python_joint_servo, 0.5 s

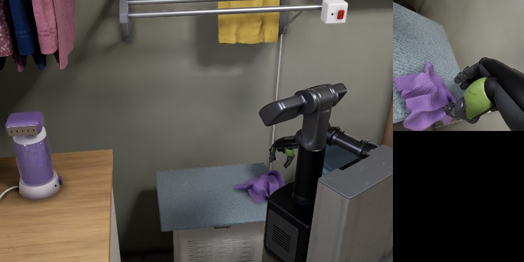R joints 104 107 82 117 -87 -54 -6, 441 -331 156, 9 3 -100, 96 25 9, 39, tips 16 24 113, 26 80 114, 7 79 114, -12 46 63, -26 44 58. Torso joints 494. Camera -578 814 1149, 70 -52 -50, -60 -80 -1
arm.servo_j([1.809, 1.875, 1.425, 2.043, -1.523, -0.944, -0.105])
arm.gripper.move(0.039)
arm.move_thumb(0.016, 0.024, 0.113)
arm.move_index(0.026, 0.080, 0.114)
arm.move_middle(0.007, 0.079, 0.114)
arm.move_ring(-0.012, 0.046, 0.063)
arm.move_little(-0.026, 0.044, 0.058)
torso.move(0.494)

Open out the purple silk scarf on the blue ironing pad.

arm.servo_j([1.733, 1.600, 1.364, 2.139, -2.085, -0.989, 0.802])
arm.gripper.move(0.042)
arm.move_thumb(0.016, 0.021, 0.113)
arm.move_index(0.026, 0.079, 0.114)
arm.move_middle(0.007, 0.080, 0.114)
arm.move_ring(-0.012, 0.046, 0.064)
arm.move_little(-0.026, 0.044, 0.059)
